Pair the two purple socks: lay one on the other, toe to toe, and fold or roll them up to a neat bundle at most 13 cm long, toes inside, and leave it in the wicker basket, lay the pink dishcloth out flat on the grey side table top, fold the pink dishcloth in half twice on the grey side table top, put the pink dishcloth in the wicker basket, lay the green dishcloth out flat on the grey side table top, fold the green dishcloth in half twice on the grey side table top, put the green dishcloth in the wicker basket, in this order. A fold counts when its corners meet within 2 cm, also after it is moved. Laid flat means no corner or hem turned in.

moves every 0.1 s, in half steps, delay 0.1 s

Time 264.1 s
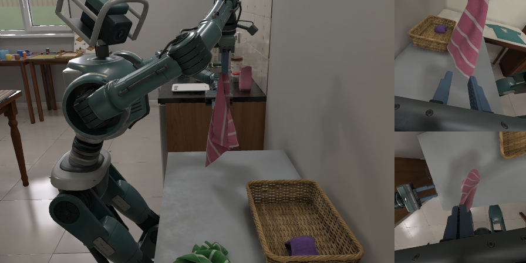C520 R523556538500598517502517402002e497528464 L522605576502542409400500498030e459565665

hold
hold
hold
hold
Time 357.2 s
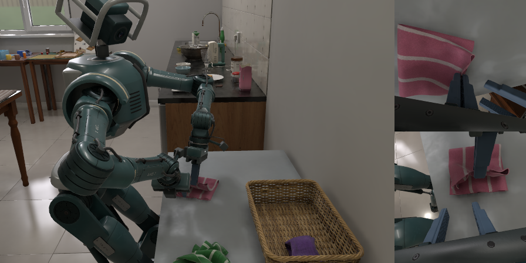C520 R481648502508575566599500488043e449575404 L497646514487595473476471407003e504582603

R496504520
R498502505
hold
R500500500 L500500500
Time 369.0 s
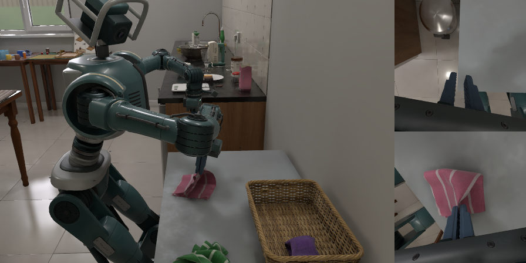C520 R502639518481598505595520475002e499574443 L496626603500600500485500401016e456565666

R533548491506500522500
R532552492506500522500
R523550493506500522500
R518542496506500517500
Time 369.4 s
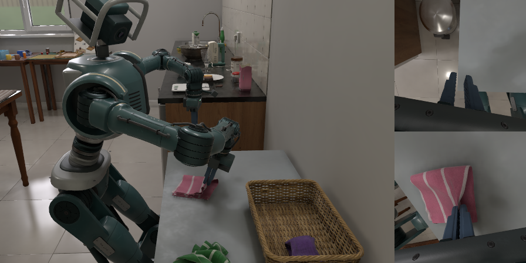C520 R508649517467594509591534475002e499579443 L496626603500600500485500401016e456565666

R512526497504500509500
R504508498502500504512
hold
R500500500
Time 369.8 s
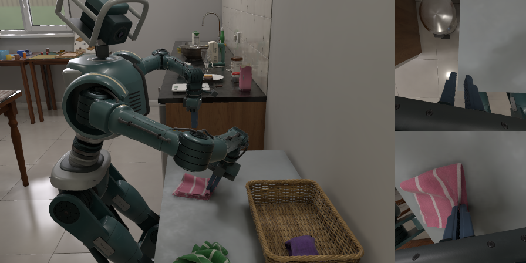C520 R509653516460591511588541476011e499584445 L496626603500600500485500401016e456565666

hold
R502498499498500496500e503490501
R510498498494500483500e503480496
R520500495492500468500
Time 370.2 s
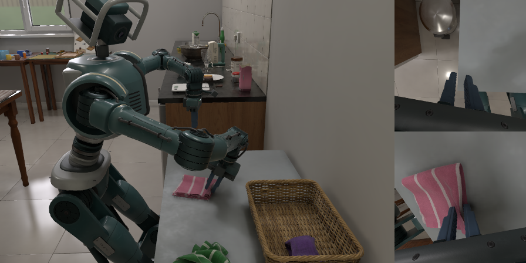C520 R510653516465593509590536476014e499582445 L496626603500600500485500401016e456564666

R526502494490500460500
R528498494488506461523
R516476497486530476500
R501456502487558491500
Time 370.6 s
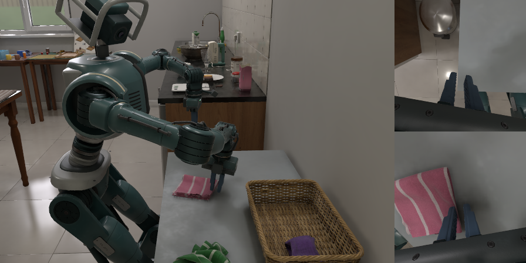C520 R515651515490599502593510465023e500577444 L496626603500600500485500401016e456564666

R487450519487578495500e512474516
R475458536485588496500e520480537
R464472550485592496500e524488551
R460484556487594495500e524498560
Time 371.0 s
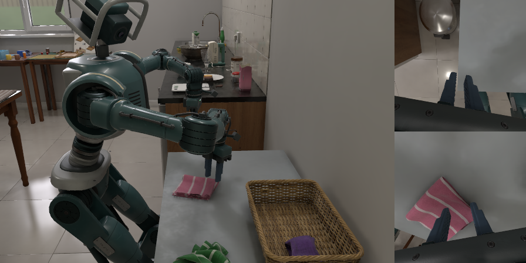C520 R510642522494600497556501417037e503573450 L496626603500600500485500401016e456564666

R457490560488594493500e523502567
R459490559489592490500e520500570
R463492553491584491500
R469494543494568492500
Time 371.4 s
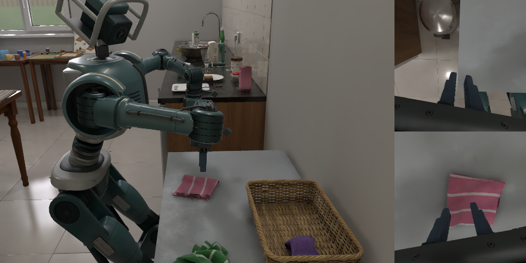C520 R502640534497600491493491401037e507573465 L496626603500600500485500401016e456565666

R482496524496540495500
R494498507499516498500
hold
hold
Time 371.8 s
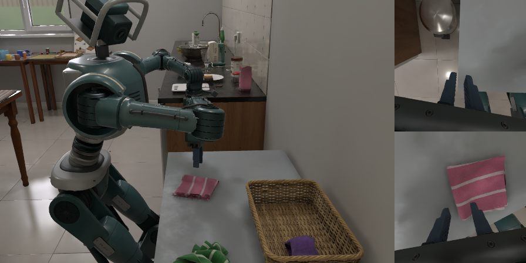C520 R500639537498599490475490404037e508574469 L496626603500600500485500401016e456565666

R500524500
R497546499
R499560498
R499562498
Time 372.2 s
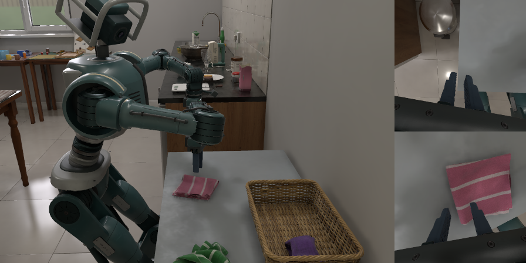C520 R499648537498599490475490404037e507579469 L496626603500600500485500401016e456565666

R500552500
R500538500
R500522500
hold
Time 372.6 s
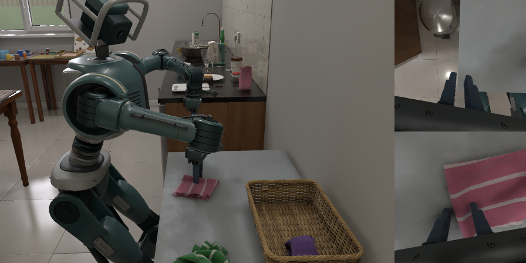C520 R499655537498599490475490404036e506583469 L496625603500600500485500401016e456565666

hold
R500508496496500502492
R498510492492500502484
R497510488490500502500
R494508478488500503483
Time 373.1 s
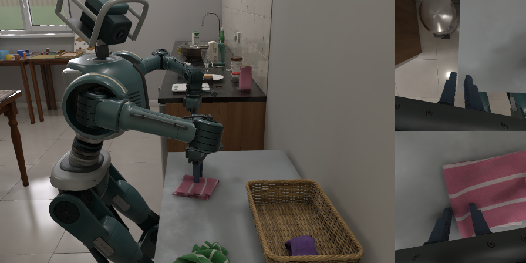C520 R499655537498599490475489404029e507583470 L496626603500600500485500401016e456565666

R493510477488500503500
R495510480492500502493
R496510482494500501493
R498508486
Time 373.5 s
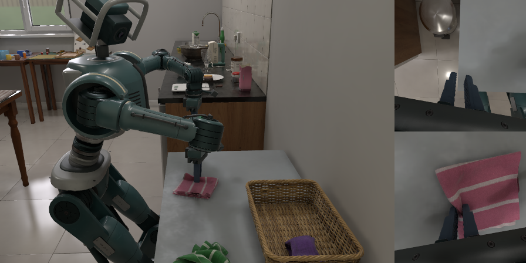C520 R499655535497599485475485404008e507583470 L496626603500600500485500401016e456565666

R498504490496500502500
R498502490
hold
R499500494
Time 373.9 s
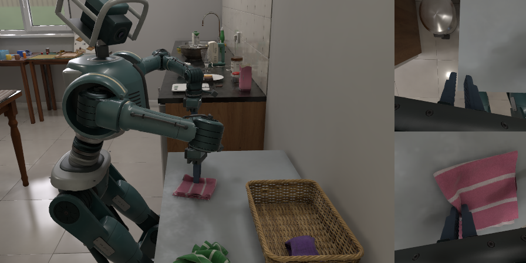C520 R498655533496599483475483405007e507583470 L496626603500600500485500401016e456565666

R498484490e502484490
R496462482e503470483
R493442475500500500495
R492434473
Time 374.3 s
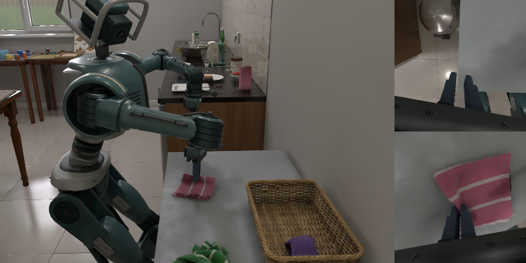C520 R498650531496598483475483405004e507578466 L496626603500600500485500401016e456565666

R494434472
R496446478
R496468486
hold
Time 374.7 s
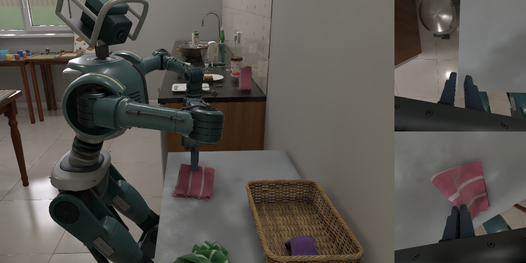C520 R496637525496599484475483405003e507572460 L496626603500600500485500401016e456565666

hold
hold
hold
R501480493500498500500
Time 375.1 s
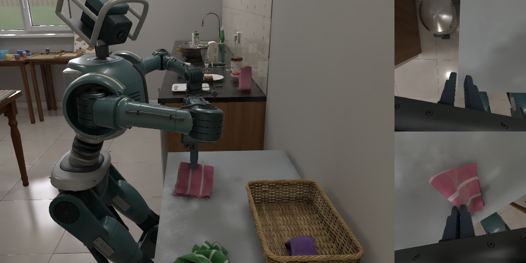C520 R496637525496598483475483405003e507572460 L496626603500600500485500401016e456565666

R502458486502496499500
R504436480504496500500
R503424474503496501500
R509412467503494501500e484448457
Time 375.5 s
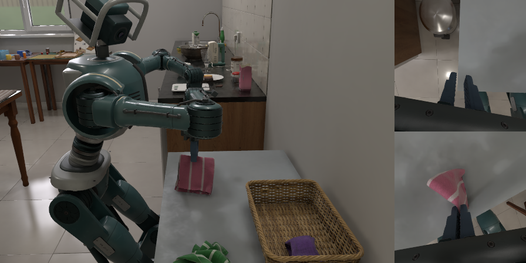C520 R497624521496599485478485404003e505565454 L496626603500600500485500401016e456565666

R518406458504492500500
R536412445504492500500
R553426433503492501500
R570450427504494498500
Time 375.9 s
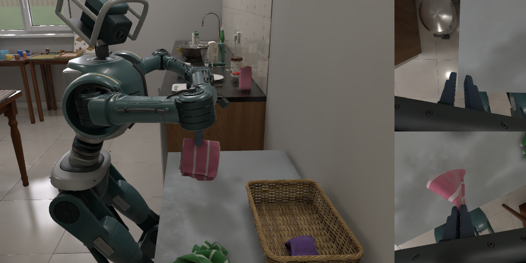C520 R504606510497599489484488402003e499556442 L496626603500600500485500401016e456565666

R579468423504494498500
R585480422504492498500
R588486423504492498500
R588490423504492498500
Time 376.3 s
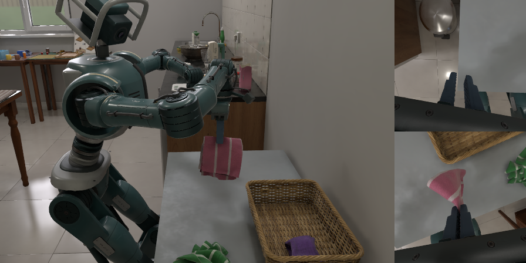C520 R522600494498600492488492401003e492557431 L496626603500600500485500401016e456565666

R587492422504492498500e480500476
R584494421504492498500e486498484
R584496421504492498500e491498491
R586500420504492498500
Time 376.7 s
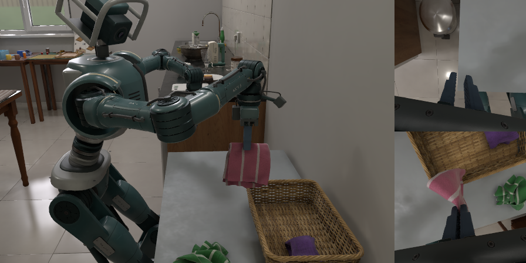C520 R540599477498600495494495400003e488557427 L496626603500600500485500401016e456565666

R586504420504492498500
R580514425503492496500
R572522433503492496500
R560532445503494496500
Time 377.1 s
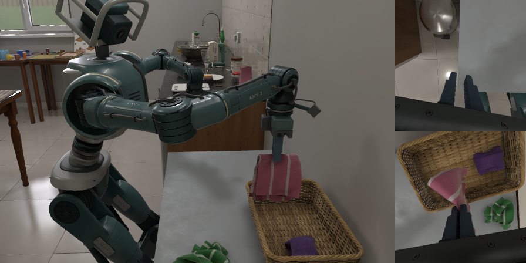C520 R557601460499600498499498400003e490559429 L496626603500600500485500401016e456565666

R546538461504496498500
R532538474501496497500
R519530484
R510518493500498500500
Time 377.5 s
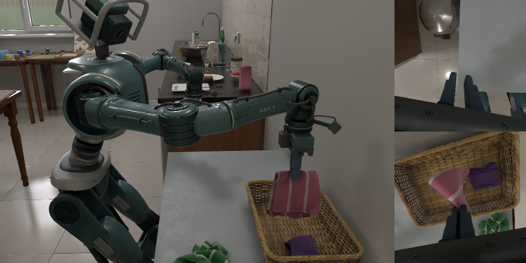C520 R564609453500600500502500400003e493562432 L496626603500600500485500401016e456565666

hold
hold
hold
hold
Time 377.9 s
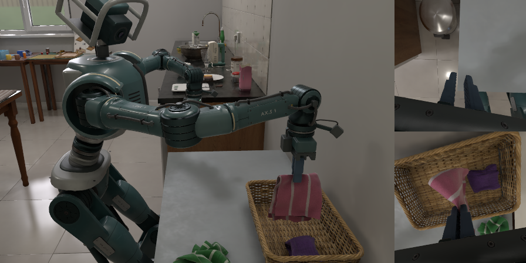C520 R565610453500600500502500400003e493562432 L496626603500600500485500401016e456565666

hold
hold
hold
hold
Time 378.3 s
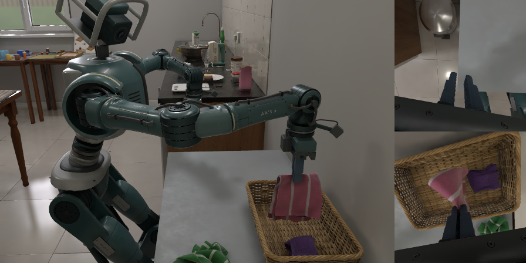C520 R565610453500600500502500400003e493562432 L496626603500600500485500401016e456565666

hold
hold
hold
hold
hold
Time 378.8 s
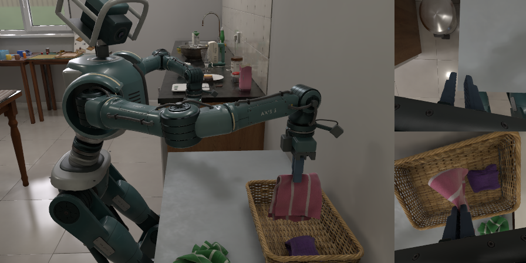C520 R565610453500600500502500400003e493562432 L496626603500600500485500401016e456565666

R506518493
R511538486497500499500
R512554492495500498500
R509560509493500499500
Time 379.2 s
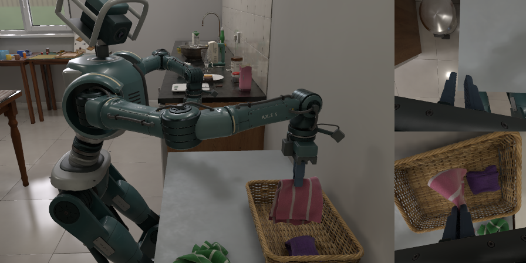C520 R566615451500600499502499400003e494565433 L496626603500600500485500401016e456565666

R506558526494500501500e512516516
R503552539496500500500
R500546547496500500500
R500544551494498501500
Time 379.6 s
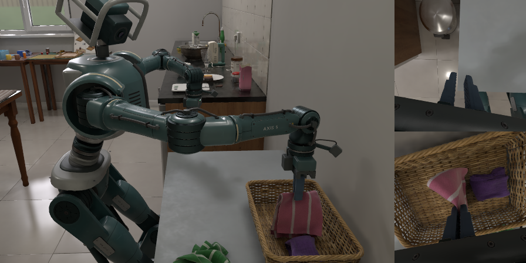C520 R567627457500600494502494400003e496569437 L496626603500600500485500401016e456565666

R500542551
R500542551496500500500
R499544549495500498500
R498548547493500499500
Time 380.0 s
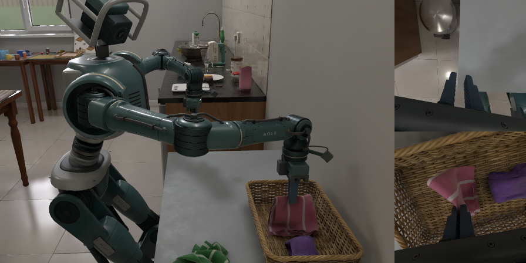C520 R567636468500600490502490400003e500573443 L496626603500600500485500401016e456565666

R498548547494500501500
R500546547496500500500
R501540539496500500500
R499534531496500500500
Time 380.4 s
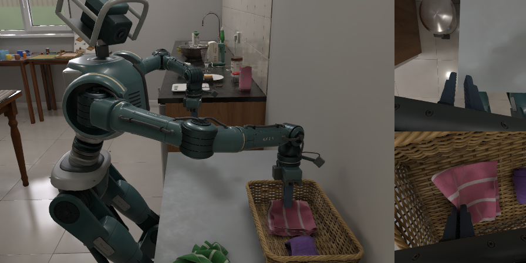C520 R567646478500599486502486401003e502578450 L496626603500600500485500401016e456565666

R498520519
hold
R500500500
hold
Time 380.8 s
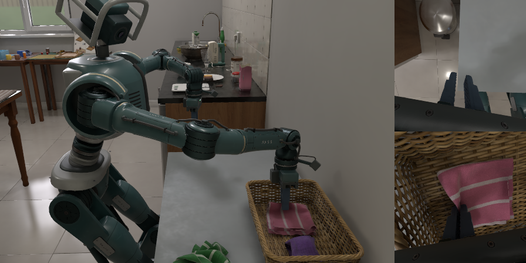C520 R566650481501599484502484401003e503579452 L496626603500600500485500401016e456565666

R501500502500500500521
R501498506504500500500e503494501
R501498511507500501500
R500500513509500500500
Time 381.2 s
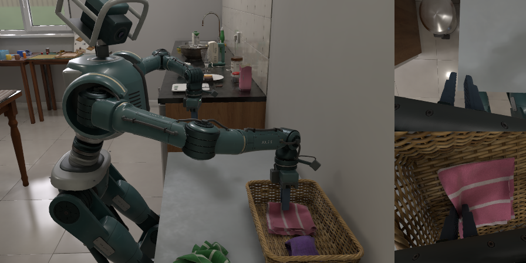C520 R566649482500599487502487401018e503579452 L496626603500600500485500401016e456565666

R499500516509500500500
R499500516509500500500
R501496515509500500500
R500478509506500499500
